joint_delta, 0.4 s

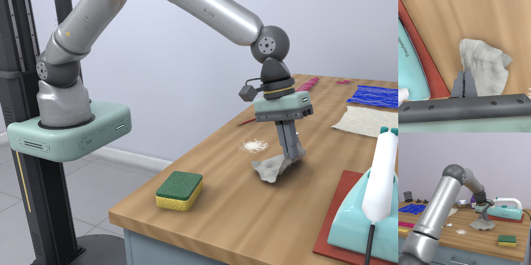R joints 6 45 9 76 -17 44 -62, 726 -26 60, 28 -9 -96, -91 30 -29, 2. Torso joints 432. Camera 897 -727 379, -45 82 -36, 88 48 -2

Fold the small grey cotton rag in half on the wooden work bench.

R359398348726386239686501
